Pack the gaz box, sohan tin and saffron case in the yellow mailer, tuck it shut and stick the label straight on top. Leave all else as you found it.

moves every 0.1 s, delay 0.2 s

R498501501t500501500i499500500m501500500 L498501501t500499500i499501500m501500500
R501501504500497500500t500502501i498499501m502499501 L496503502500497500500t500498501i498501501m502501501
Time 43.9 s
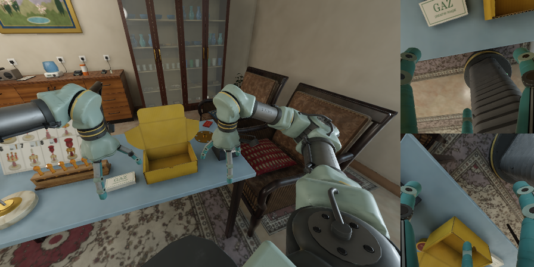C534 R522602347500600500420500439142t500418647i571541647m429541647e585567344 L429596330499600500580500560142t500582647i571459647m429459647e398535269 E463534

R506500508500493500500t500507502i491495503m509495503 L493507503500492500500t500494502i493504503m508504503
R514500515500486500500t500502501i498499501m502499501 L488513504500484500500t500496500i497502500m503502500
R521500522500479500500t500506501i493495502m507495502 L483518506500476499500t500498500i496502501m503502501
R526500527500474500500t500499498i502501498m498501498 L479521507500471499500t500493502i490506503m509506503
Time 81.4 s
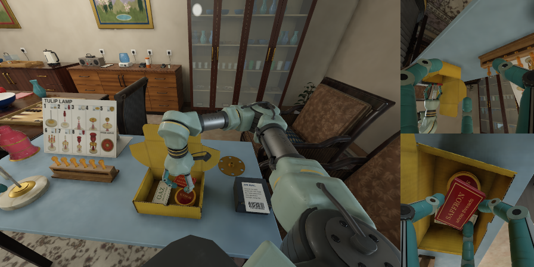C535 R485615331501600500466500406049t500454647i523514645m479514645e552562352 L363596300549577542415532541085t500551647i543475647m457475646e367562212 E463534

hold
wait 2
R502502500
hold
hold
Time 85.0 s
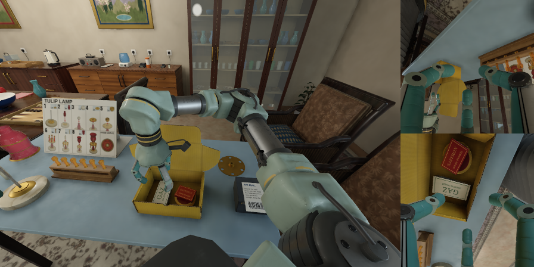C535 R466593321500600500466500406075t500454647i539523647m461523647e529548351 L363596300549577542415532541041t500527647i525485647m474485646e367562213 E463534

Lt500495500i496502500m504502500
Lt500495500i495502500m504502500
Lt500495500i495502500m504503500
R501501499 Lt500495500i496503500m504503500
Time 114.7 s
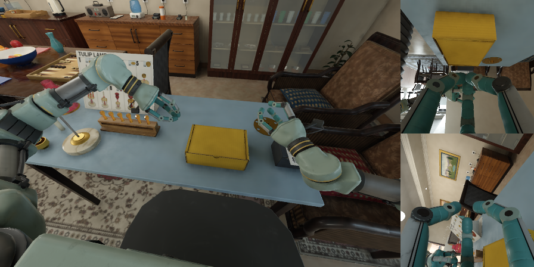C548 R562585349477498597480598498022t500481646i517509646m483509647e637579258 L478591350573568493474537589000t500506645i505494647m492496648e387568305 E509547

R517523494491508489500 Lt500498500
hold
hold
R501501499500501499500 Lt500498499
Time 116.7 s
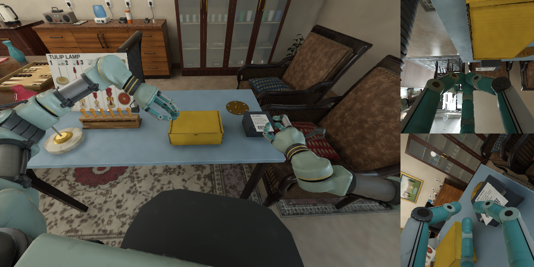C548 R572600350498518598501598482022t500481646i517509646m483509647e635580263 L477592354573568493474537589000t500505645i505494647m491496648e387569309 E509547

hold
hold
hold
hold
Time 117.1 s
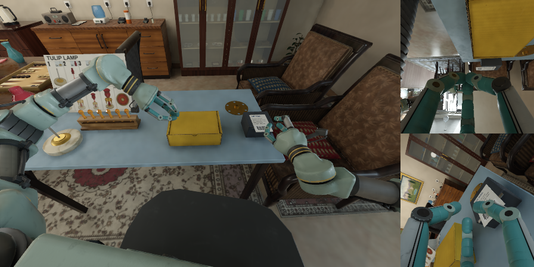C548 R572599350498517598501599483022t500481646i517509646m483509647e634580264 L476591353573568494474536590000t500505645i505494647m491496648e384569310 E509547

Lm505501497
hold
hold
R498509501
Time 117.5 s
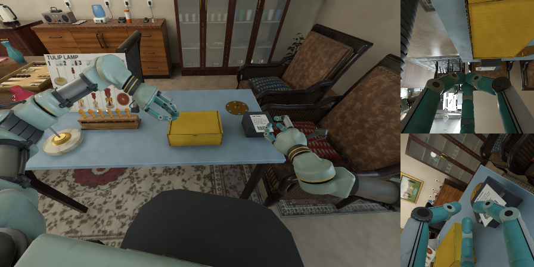C548 R572599350498517598501599483022t500481646i517509646m483509647e634580263 L477591353573568493474536589000t500505645i505494647m491496647e385569309 E509547

R498519502
R498533502
R498542502
R497545503 Li496503498
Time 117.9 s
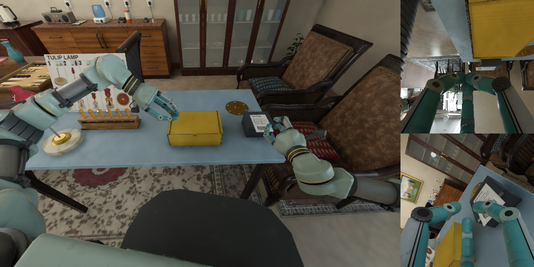C548 R572602350498517598501599483022t500481646i517509646m483509647e633582263 L477591353573568493474536589000t500505645i505494647m491496647e385569309 E509547

R498542505
R498531510
R498520515
R499510519
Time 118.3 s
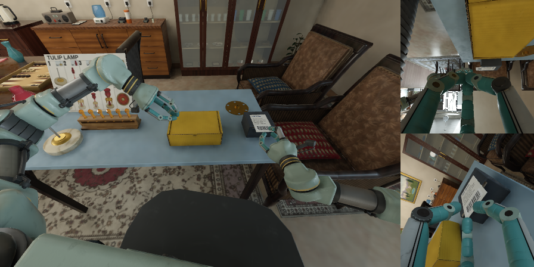C548 R571616351498517598501599483022t500481646i517509646m483509647e631589263 L477591353573568493474536589000t500505645i505493647m491496647e385569309 E509547

R499505521
R499502519
R499501515e501493504
hold
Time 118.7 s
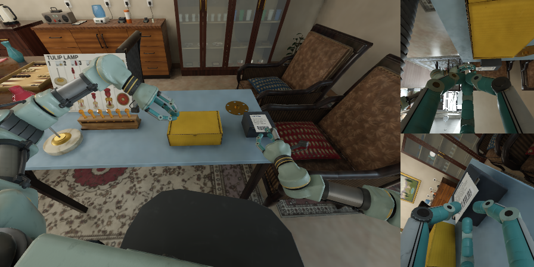C548 R571619356498517599501599483022t500481646i517509646m483509647e629590266 L477591353573568493474536589000t500505645i505493647m491496647e385569309 E509547

hold
Li496504497m506502497
hold
hold
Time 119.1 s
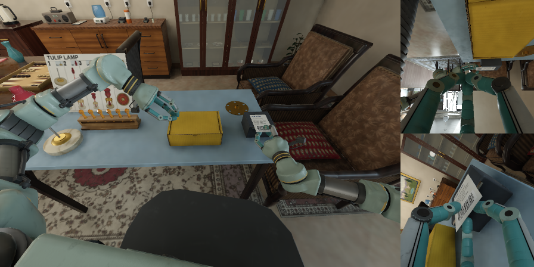C548 R571620359498517598501598483022t500481646i517509646m483509647e628589268 L477591353573568493474536589000t500505645i504493647m491496647e385569309 E509547

hold
R499501502
R498502503
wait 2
R499502502
hold
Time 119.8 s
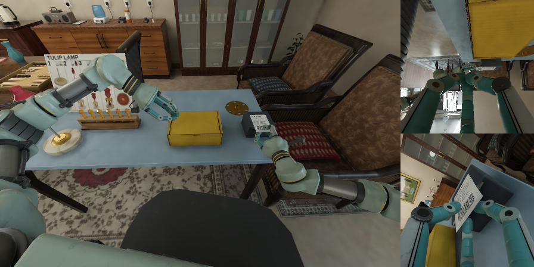C548 R571620360498517598501599483022t500481646i517509646m483509647e628590268 L477591353573568493474536589000t500505645i504493647m491496647e385569309 E509547

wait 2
Rt500504500i496498500m504498500
R499502501
Rt500504500i496498500m505497500
Rt500504500i496498500m505497500
Rt500504500i496498500m505497500
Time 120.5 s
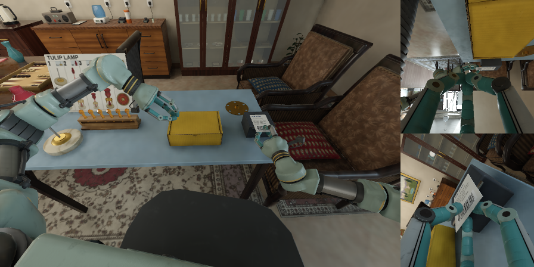C548 R571620360498517598501599483014t500485646i513507646m487507647e628590268 L477591353573568493474536589000t500505645i504493647m491496647e385569309 E509547

Rt500504500i496498500m505497500
Rt500504500i496498500m505497500
Rt500504500i496498500m505497499
Rt500499500i495497500m504498499
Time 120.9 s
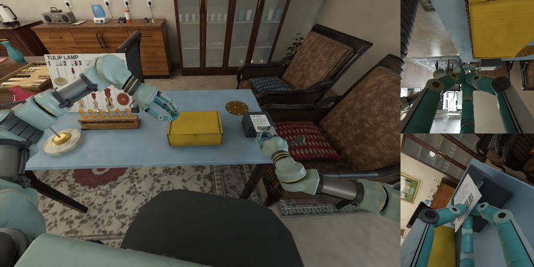C548 R571620360498517598501598483004t500489646i509505647m492504647e628590268 L477591353573568493474536589000t500505645i504493647m491496647e385569309 E509547

Rt500501499i498499499
Rt500512494i485491490m516490489
Rt500523486i473485477m528484476
R500499501t500529479i467481466m535480464 L499502504499498501500t500501500i498502499m504501498
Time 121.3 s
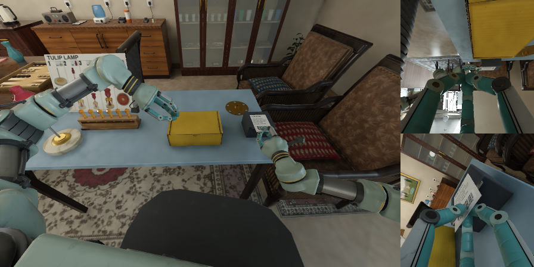C548 R571620360498517598501599483000t500490646i506503647m494503647e628590268 L477591353573568493474536589000t500505645i504493647m491496647e385569309 E509547

R500494500t500528480i468482468m534481466 L498503508499494502500t500509501i506498500m498497499
R500486499 L497505514498489504500t500517501i514493500m491493500
R500475498 L497506520497483506500t500518501i516492500m488492500
R498465498 L496507525496479508500t500511500
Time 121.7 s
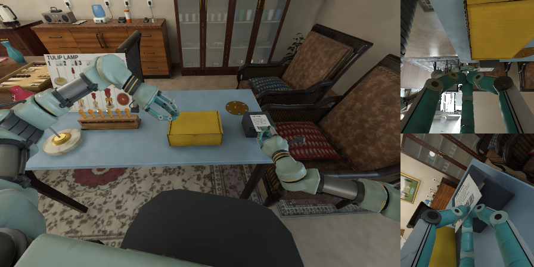C548 R571618360498517598501598483000t500493645i505503645m495503646e628589268 L476591355572570497468537587010t500514646i510491647m489493646e385568309 E509547

R494455499 L496508528496476509500t500504500i506498500
R482458500499500500500 L496508529496476510500i502500500m498499500
R463468502e490492523 L496508529496476510500t500499500i500501500
R445483503498500500500 L496508529496476510500
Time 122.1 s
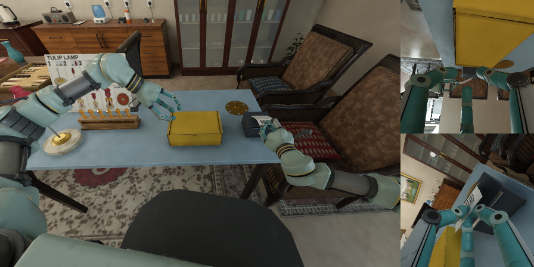C548 R569605359498517598501598483000t500493645i505503645m495503646e630583270 L475594363563577511444536575033t500525646i521486647m480488647e387566312 E509547

R435493504498500500500 L496509529496475509500i499501500m500501500
R431499505498500500500 L496509529496476509500
R430501504498500500500 L497508528496476509500i500501500
R430501504 L497508528496476510500t500499501i500501500
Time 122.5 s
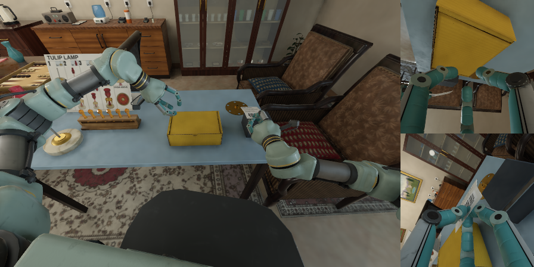C548 R550600359497519598501598481000t500493645i505503645m495503646e617588284 L474596373550584523422532554032t500524646i520487647m479488647e392564316 E509547

R431501504498500500500e441522534 L497508529496476510500
R431502504498500500500 L497507527497478509500
R432503505497500500500 L497507522497481507500
R434507504496500500500 L498505516498487505500
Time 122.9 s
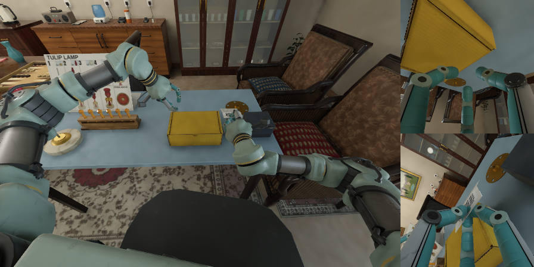C548 R528600360498521598500598479000t500493645i505503645m495503646e596596296 L472598382533589530408524530031t500523647i520488647m480489647e399560321 E509547

R438510503494500499500 L499504509499493503500
R441514503492500499500
R445517503490500500500
R455521502489500500500
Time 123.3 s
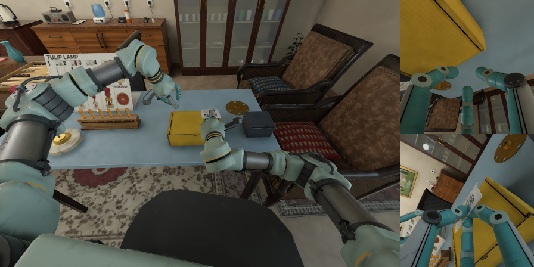C548 R507602361498527596501596473000t500493645i505503645m495503646e575602302 L472599386526591532404521518031t500523647i520488647m480489647e403559323 E509547

R471524502490499500500e476505501
R486524502491499500500e492503499
R495521502493499500500e501502498
R498515501494500500500e502503498
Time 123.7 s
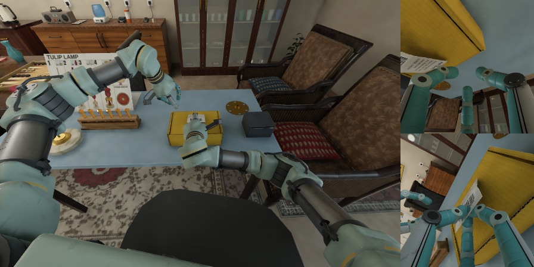C548 R495609361498538593501593462000t500493645i505503645m495503646e564604303 L472599386525591532404520518031t500523647i520488647m480489647e404559323 E509547

hold
hold
hold
hold
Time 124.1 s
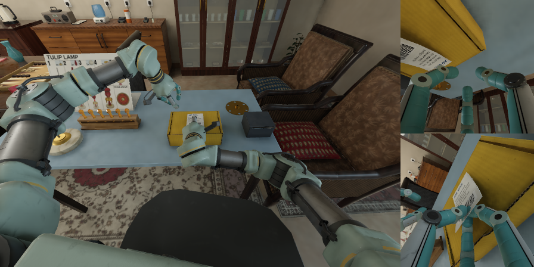C548 R495613361498543590501590457000t500493645i505503645m495503646e563604303 L472599386525591532404520518031t500523647i520488647m480489647e404559323 E509547

hold
hold
hold
L498502503
L498503504
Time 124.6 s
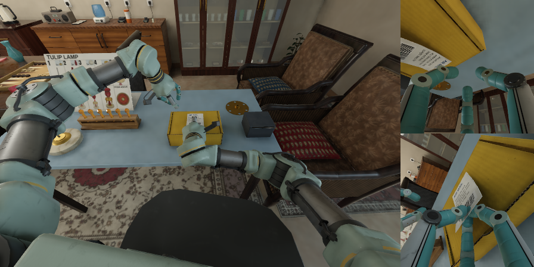C548 R495613361498543590501590457000t500493645i505503645m495503646e563604303 L472599386525591532404520518031t500523647i520488647m480489647e404559323 E509547

hold
hold
L499502502
hold
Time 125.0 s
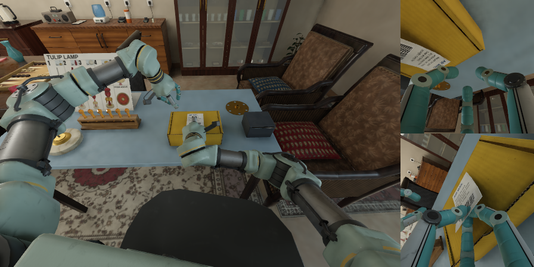C548 R495613361498543590501590457000t500493645i505503645m495503646e563604303 L472599386525591532404520518031t500523647i520488647m480489647e404559323 E509547

hold
L508504501
L518507499
L534511497
L544513496
L551515495
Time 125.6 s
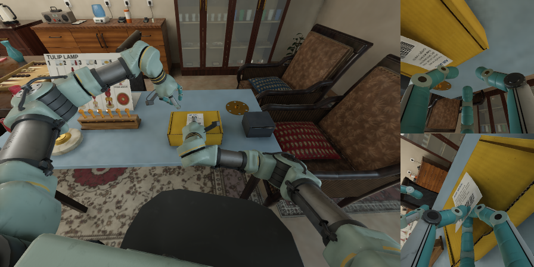C548 R495613361498543590501590457000t500493645i505503645m495503646e563604303 L475600386525591532404520518031t500523647i520488647m480489647e405559324 E509547

L549517495
L537523496
L522528498
L509528500
